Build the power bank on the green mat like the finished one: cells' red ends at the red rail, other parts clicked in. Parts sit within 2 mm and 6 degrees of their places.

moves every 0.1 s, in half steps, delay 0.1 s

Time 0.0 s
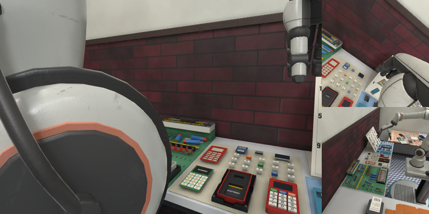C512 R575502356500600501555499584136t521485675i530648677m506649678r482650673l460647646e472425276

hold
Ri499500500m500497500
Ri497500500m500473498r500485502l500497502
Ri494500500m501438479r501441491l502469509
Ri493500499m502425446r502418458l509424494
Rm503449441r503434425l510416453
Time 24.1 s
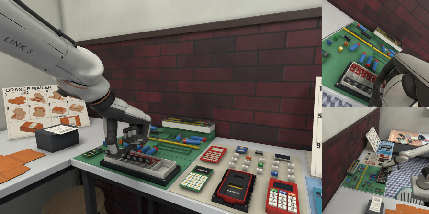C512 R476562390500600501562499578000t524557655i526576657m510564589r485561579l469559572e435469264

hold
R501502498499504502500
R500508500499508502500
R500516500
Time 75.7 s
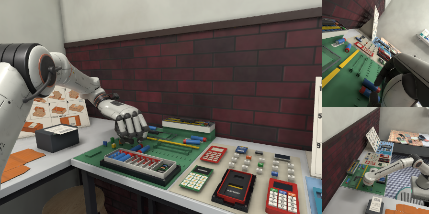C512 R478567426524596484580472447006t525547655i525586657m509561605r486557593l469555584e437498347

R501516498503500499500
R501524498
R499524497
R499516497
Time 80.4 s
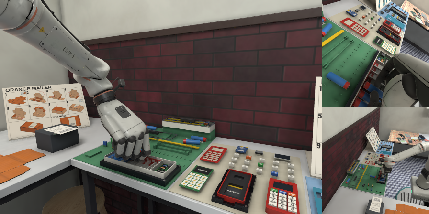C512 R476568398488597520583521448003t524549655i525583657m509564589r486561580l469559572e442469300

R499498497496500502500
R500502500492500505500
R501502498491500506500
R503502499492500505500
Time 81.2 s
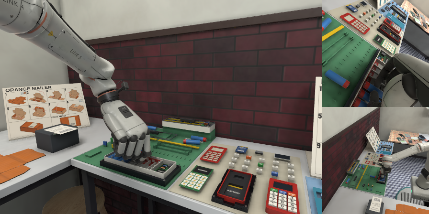C512 R476569398484598514582521447003t525549655i525583657m509564589r486561580l469559572e443471304

Rt500499500i500501500
Rt500498500
Ri500502500
hold
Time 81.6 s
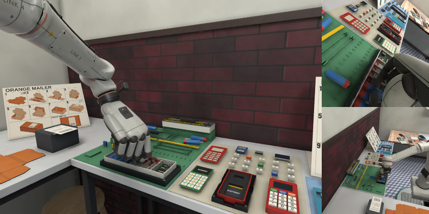C512 R476570398484598514582521447005t524548655i525584657m509564589r486561580l469559572e443471304

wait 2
Rt501499501
hold
R498500499
Rt500499500r501500500l499500500
Rt500498500
hold
Rr499500500l501500500
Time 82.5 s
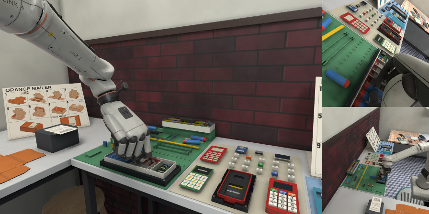C512 R476570398484598514582521447006t525547654i525585657m509564589r487560580l468559572e443471304

R501498498t500497501i500502500
R502484501t500497501
R502466508498500499500t500497501
R511458532494500494500t500501500m500499505r500498503l500499502
R521466558490500489500m500499508r500499505l501497507
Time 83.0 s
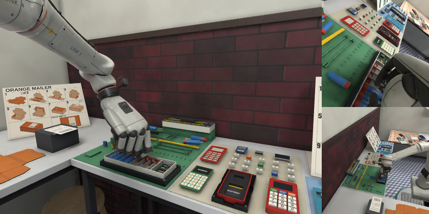C512 R477564401486598513582519447010t525545655i525587657m509564590r486560580l468559573e443472307

R529488579486500484500m500499508r500499505l501498504
R532508590485498482500m500500508r500498509l501498507
R526526577488498485500t499501500m500499508l501499506
R518532551493500489500m500500503r500499506l501499505
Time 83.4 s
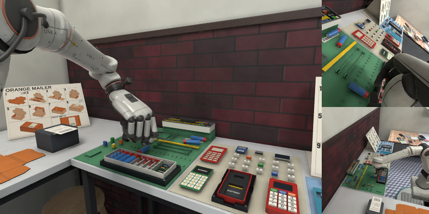C512 R483563416496600503584505446008t525546655i525587657m509563600r486557589l469556580e444479324

R512524526m500500503
Rr500500502l501500501
hold
Rm500500501l500500501
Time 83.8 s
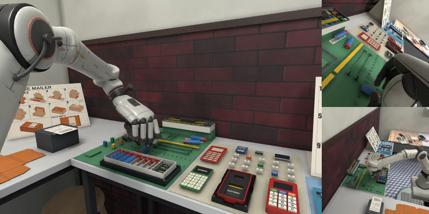C512 R485568421499600500584501446007t524547655i525587657m509562604r486557594l470555584e444486334

R501500498500500500500
R501506498
R501516498500498500500
R502524497
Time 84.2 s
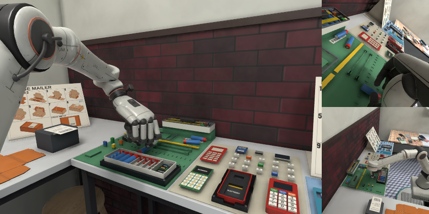C512 R485570421499600500584501446007t524547655i525587657m509562605r486557594l470555585e444486334

R501522498
R501514498
R501504498
hold
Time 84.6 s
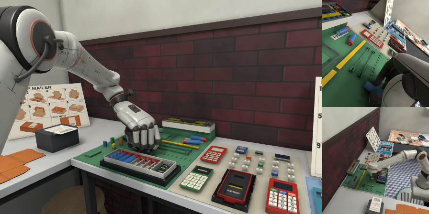C512 R485573421499600500584501446007t524547655i525587657m509562605r486557594l470555585e445486335

Rt500502499i500497499
Rt500505499i500494499
Rt500505500
Ri500495500
Rt500500499i500498499r500500499l501500499
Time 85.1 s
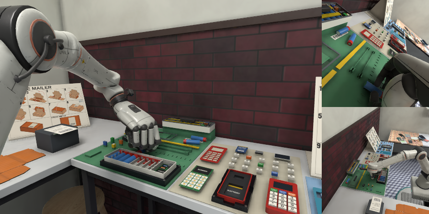C512 R485573421499600500584501446002t524550655i525583657m509562605r486557594l470555585e445486334

Rt501503497i501496497m500500496r500501496l501501497
Rt501506496i501494496r500500496l501501496
Rm500500495r500500496l501501496
Rt501508497i501493497m500500495r500500496l501501496
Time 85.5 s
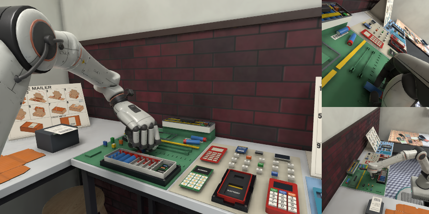C512 R485573421499600500584501446002t524549655i526583656m509562602r486557591l470556582e445486335

Rr500500496
Rm500500496r499501496l500500497
Rm500500496r499501496l500500497
R500484496501492498500
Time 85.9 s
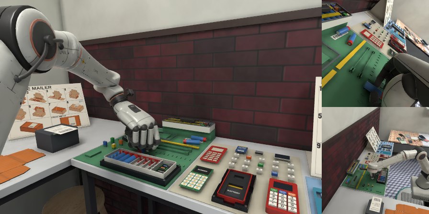C512 R485573421499600500584501446002t524549655i526583656m510562595r486557585l470557577e445486334

R501468491499480497500m500500496r500501496l500501497
R499450486499460497500
R498442480498440496500m500501497r500502498l500501498
R497456477499430494500
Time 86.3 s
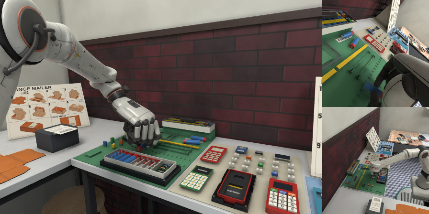C512 R486566420501600500594499467002t524549655i526583656m510562591r486558581l469558573e443478323

R497480475499424494500m500501498r499502499l500501499
R497494475500420493500
R497496475502420492500
R498496473502420492500
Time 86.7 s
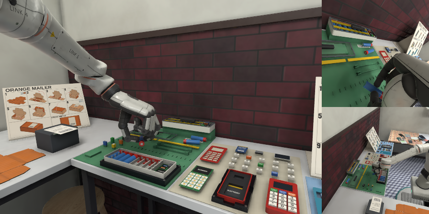C512 R485562415506600500597494524003t524549655i526583656m510564589r485560580l469559572e441470300

R498498473504422493500
R497498477505432496500
R498498480504444498500
R499498483506450499500
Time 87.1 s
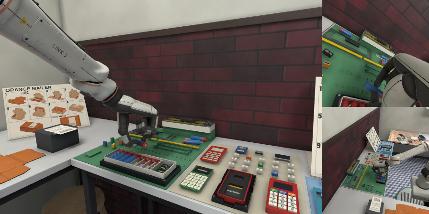C512 R485562410510599506570489571003t524549655i526583656m510564589r485560580l469559572e440467283

R499498486506458499500
R502496489504468500500
R502498492503474499500
R502498492503476499500
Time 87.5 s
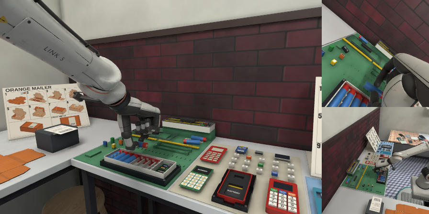C512 R485562408509599511546486588003t524549655i526583656m510564589r485560580l469559572e438467277

R501498491502476501500
R501500491502476501500
R501500491503476499500
R501498491503476499500
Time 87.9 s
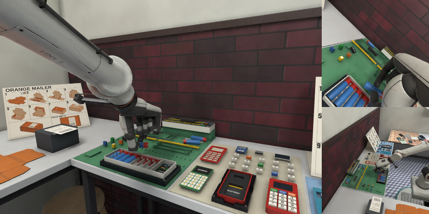C512 R485562407508599514528485595003t524549655i526583656m510564589r485560580l469559572e438467276

R500498493502476501500
R500498493502476501500
R500498493502474501500
R498498492503474499500
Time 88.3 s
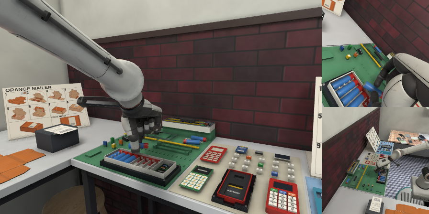C512 R484561406505598517511483598003t524549655i526583656m510564589r485560580l469559572e438467277

R498500492503474499500
R500500488502468501500
R501500487503458502500
R499498486504450500500
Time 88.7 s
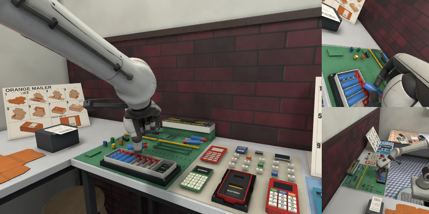C512 R484561404502598520488481597003t524549655i526583656m510564589r485560580l469559572e440467280

R498500485503442502500
R500500481505434503500
R501502479504426505500
R499502478504426505500
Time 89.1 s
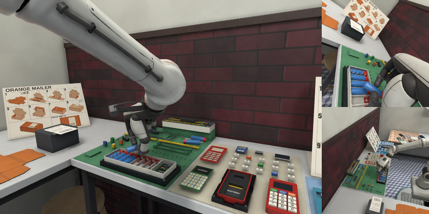C512 R483561401493597524446476581003t524549655i526583656m510564589r485560580l469559572e449469291

R500506481501436506500
R499510486499456506500
R500512493498474503500
R499508494496488502500
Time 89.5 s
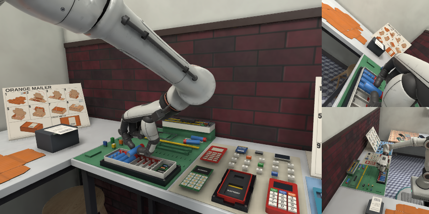C512 R482562398482596522420473554003t524549655i526583656m510564589r485560580l469559572e458472300

hold
R499500497
hold
R498500499
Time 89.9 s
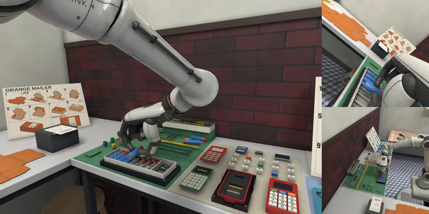C512 R482563397480596519417473550003t524549655i526583656m510564589r485560580l469559572e460473302

R497504498
R497512498500502500500
R499520497
R499520497
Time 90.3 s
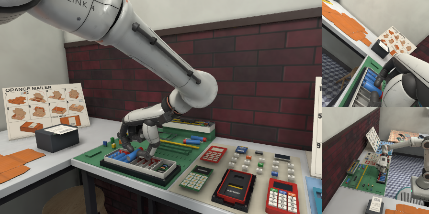C512 R482565397480596519418473551003t524549655i526583656m510564589r485560580l469559572e460473303

R498510496
R497502493
R499500494497500501500
R499500497493500503500
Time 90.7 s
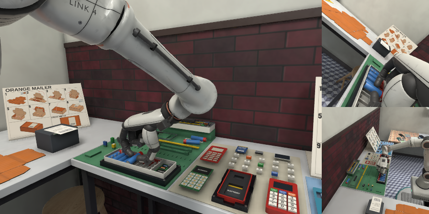C512 R481567397480596519418473551003t524549655i525583657m510564589r485560580l469559572e461473303

R500502500492500505500
R500502500492500505500
R500502500493500503500
R500502500
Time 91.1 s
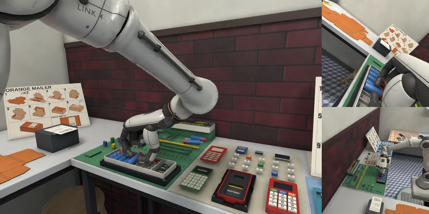C512 R481568397477597513419474552003t524549655i526583657m510564589r485560580l469559572e462474306

R500504500
R501504498t501505498i501496499
Rt500501500i500499500
Rt500499500i500501500
